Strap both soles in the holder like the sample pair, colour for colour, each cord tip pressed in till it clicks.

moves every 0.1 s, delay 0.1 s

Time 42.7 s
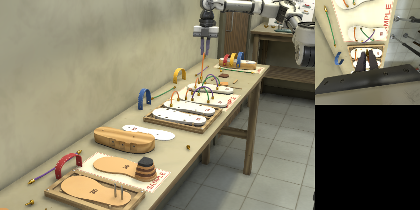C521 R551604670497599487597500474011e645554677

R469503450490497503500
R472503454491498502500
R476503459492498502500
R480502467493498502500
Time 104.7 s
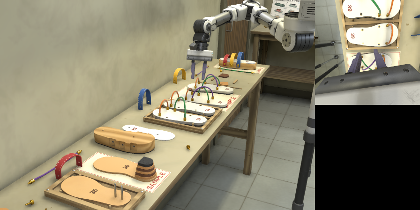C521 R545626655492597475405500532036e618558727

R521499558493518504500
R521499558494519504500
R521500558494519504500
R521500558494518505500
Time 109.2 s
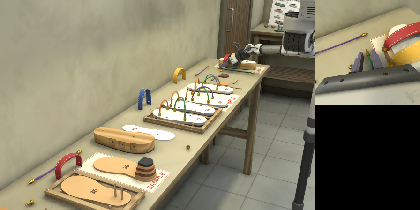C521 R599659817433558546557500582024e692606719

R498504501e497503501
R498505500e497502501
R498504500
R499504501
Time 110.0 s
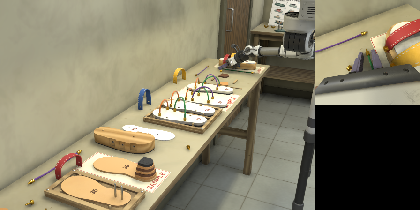C521 R598662817433558547557500582024e690607719

hold
hold
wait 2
R501501501500500500476
hold
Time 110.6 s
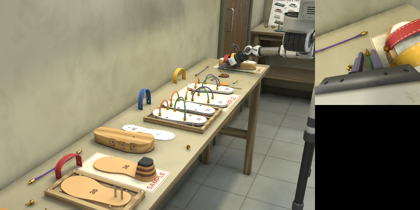C521 R598662817433558546557500582024e690607719

hold
hold
hold
hold
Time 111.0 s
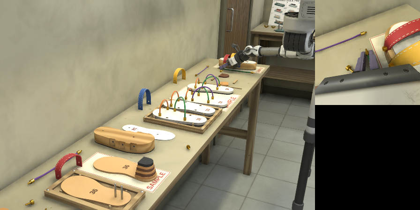C521 R598662818433558547557500582011e690607719

hold
hold
R500497499
R501493498
R503485498499499500500
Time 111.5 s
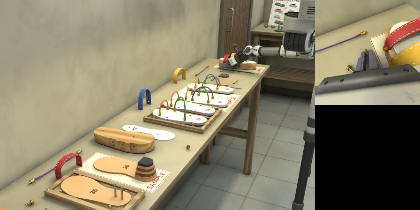C521 R598662817433558546557500582010e690607719

R505479496499499499500
R508472494498498496500
R512467491496497494500
R516461488494496492500
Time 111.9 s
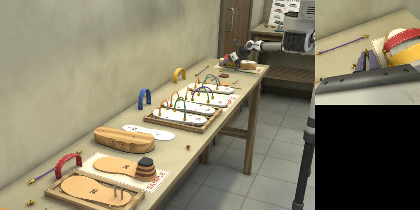C521 R601653816434561544556500583010e694600719

R518456486493495489500
R519452483492494487500
R517449480492493487500
R514448477492493487500
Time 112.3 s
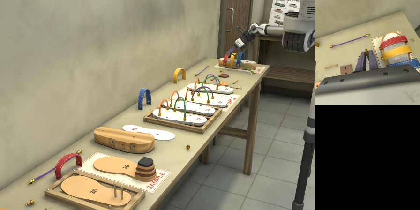C521 R609634810442574534550500586010e699583720

R511448475493492487500
R506449473494492488500
R501450471495492489500
R495454467496491491500
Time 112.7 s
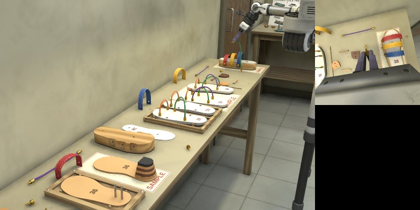C521 R614612800454586520541500591010e699563719

R490460464497491493500
R486467460498491494500
R484473456498490494500
R482481453498489493500
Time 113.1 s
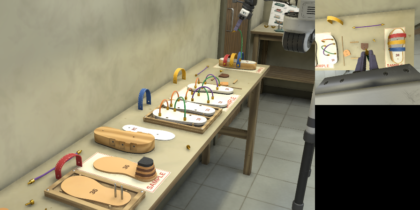C521 R610594785462592512529500596010e697550716

R481487450498489493500e495492500
R479493447498488493500e495499503
R479498444498487492500e492506508
R478501443499487491500e488503509
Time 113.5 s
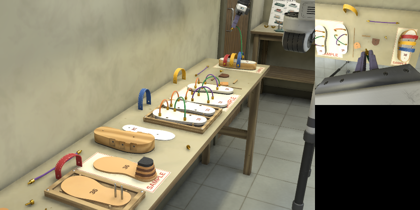C521 R602587763471596504512500599010e696545715

R477502443499488492500e484497509
R477502442500488492500e480502513
R478502442500487492500e476500513
R478502443500487492500e471491510
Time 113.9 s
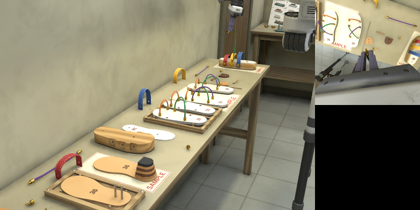C521 R592587738483599499493500600010e689546719

R478501443501487492500e464496514
R478502443502487492500e458498515
R478502443502488492500
R478502443502488493500e449488507
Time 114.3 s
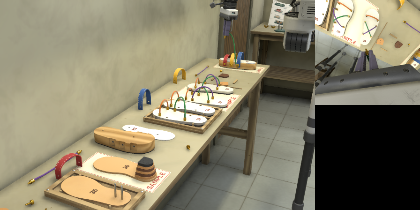C521 R583588712496600499473499596010e674544725

R478501443502488493500e442496508
R478502444502488493500e437494502
R477502444503488493500e432495497
R478501443503488493500e429498492
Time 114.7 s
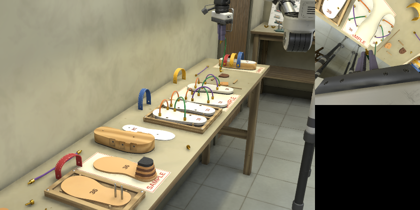C521 R573589687507600504456500590010e649539726

R478501443504487494500e430494484
R478503444504487494500
R478503444504488494500e431497470
R479505444504488495500e431508467
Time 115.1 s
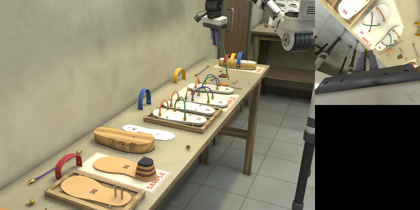C521 R564590662516598512440500580010e619536719

R479508445504488495500e436506460
R480509447505489495500e445502455
R482509451505490496500
R484509458504491497500
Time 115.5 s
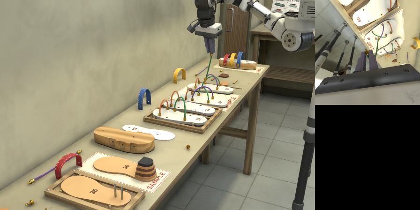C521 R555593638521595522427500568010e591538701

R486509464503492498500
R489509471502494498500
R492507478502495498500
R495505485
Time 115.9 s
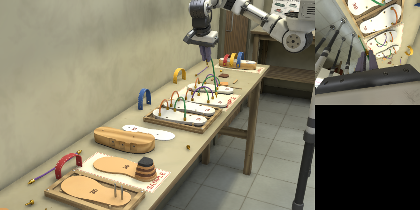C521 R549597622522593530419500559010e577540685

R497503491501498500500
R498502496
hold
hold
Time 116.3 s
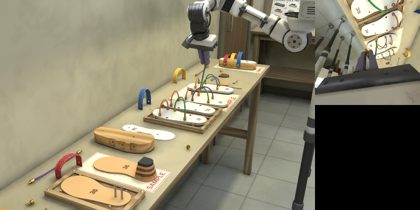C521 R547599617522592533417499556010e574541679

hold
hold
hold
hold
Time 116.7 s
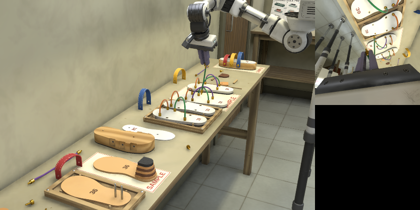C521 R547599617522592533417500556010e574541679

hold
hold
R500501500
R500503499
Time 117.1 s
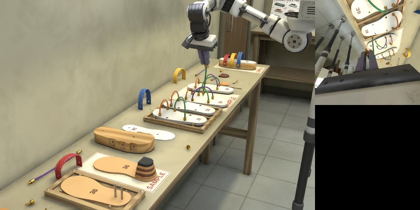C521 R547599617522592533417500556010e574541679

R501505499
R502508498
R502510498
R502511498
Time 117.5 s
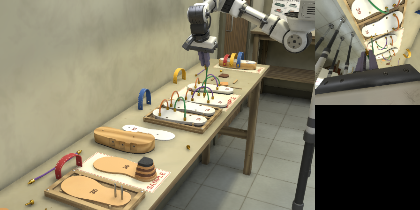C521 R548601617522592533417500556010e574542679

R503511498500500499500
R503512497
R502512497
R502511497
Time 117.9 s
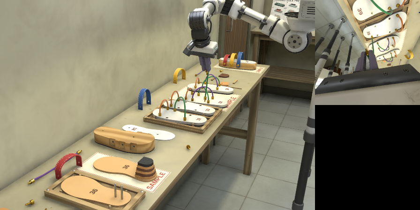C521 R549606616523592533417500556010e572544679

R503511498
R502512498
R500512499
R498513501501501499500
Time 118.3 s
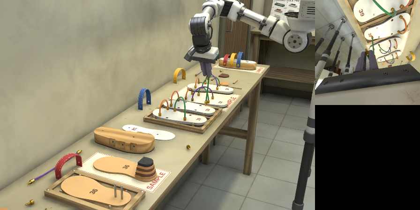C521 R550611615523592533417500556010e571546679

R493515507502501499500
R486518513503500498500
R479520519504500497500
R474523524505500497500
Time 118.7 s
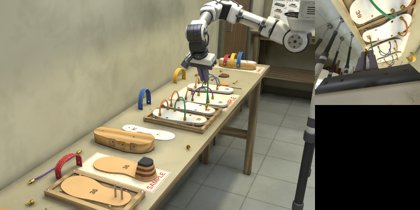C521 R547618618525590535418500557010e570550678

R473525524505500497500e495508494
R473525523505500496500e494503488
R475524519505499497500e493507488
R477526515504499498500e492513488
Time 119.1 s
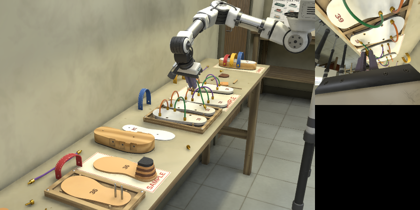C521 R535628628530586542418501557010e567554675

R480528511504500498500e492510483
R481527508504500498500e492511481
R484524506503500498500e492514483
R486521505502500498500
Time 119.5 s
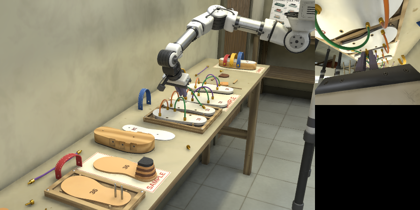C521 R526640633533581548418500557010e564559668

R490515504
R494510502501500500500
R497504501
hold
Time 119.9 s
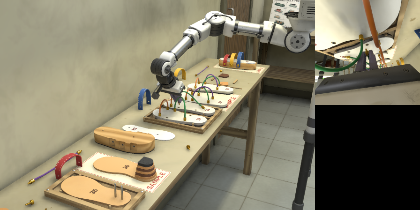C521 R522647635535580549418500557010e562565664

hold
hold
hold
R500502500502500503500
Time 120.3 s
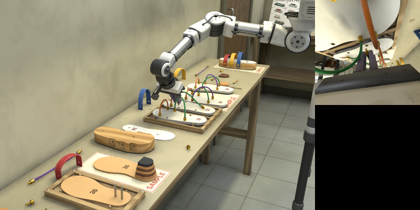C521 R521647635535580550418500557010e561565664

R500504501504500506500
R500505501505500507500
R500505501505500506500
R500504501503500504500
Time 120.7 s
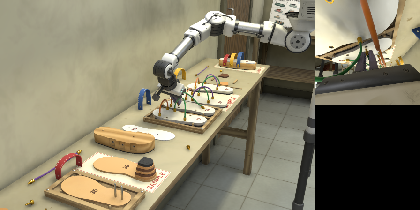C521 R521649636529579554418492557010e562564664

R501505502
R501505502
R500504501
hold
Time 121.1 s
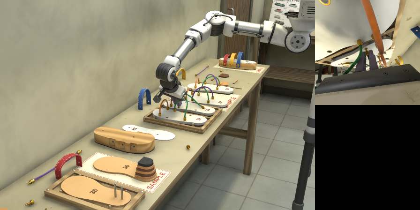C521 R522651636526579556418487556010e562564664

hold
R500504500
R500507500
R500508500
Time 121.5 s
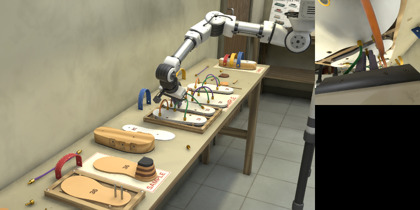C521 R522651636527579556418488557010e561565663

R500508500
R499509500
R499510500
R499511500
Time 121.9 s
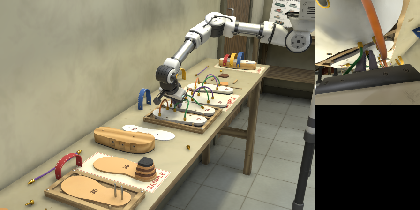C521 R522652636527578556419487557010e561566663

R499509500
hold
hold
R499504500
R499501500499499501510
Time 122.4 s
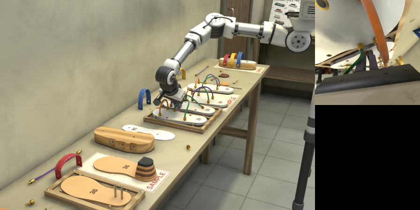C521 R522653636527578557419487557010e561567662

R499500500
R499500500499500501500
hold
hold
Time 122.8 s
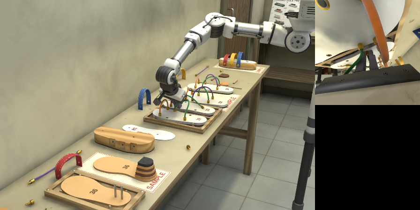C521 R522653636527578556418487556014e561566663

hold
R500499500
R500497498
R500494496
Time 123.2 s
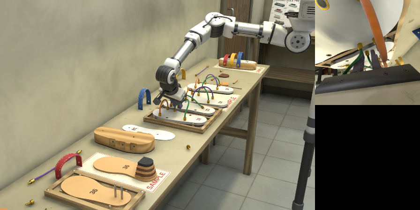C521 R522653636526579556418487556020e561566663

R501490493499499500500
R501485492498498501500
R503479492496496503500
R505475492492493505500
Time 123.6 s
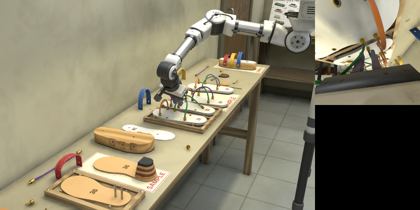C521 R522648633524580555417487555020e562563663

R507475496487488506500
R509476499483484507512
R510480502480482508500e528484554
R511485504477481507500e532501562
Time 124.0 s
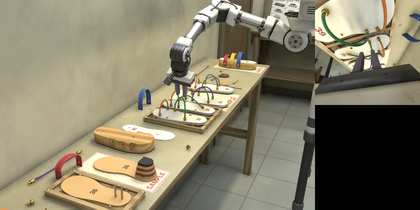C521 R525637632506592539409489540020e568551676

R511491505476481506500e536511563
R511495505475480505500
R512498504475480503500
R512500505475481501500
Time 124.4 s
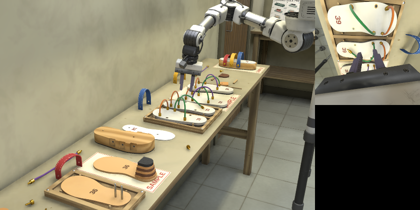C521 R530633633492600502401491515032e583554702

R512500505474481499500
R512500505474480497500
R511502505475480495500
R511504505475480494500
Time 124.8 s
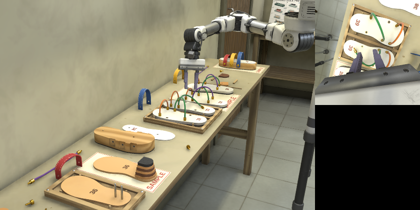C521 R536633635499593463401495488032e599571720

R512506505475481492500
R512510505476481491500
R512516503479483491500
R512521500483485491500
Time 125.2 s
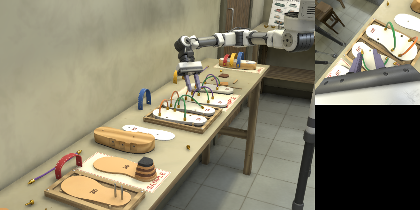C521 R541636637524572435407497463032e605592722

R511522498488489493500
R510521497492493495500
R507517496495496497500
R505513496
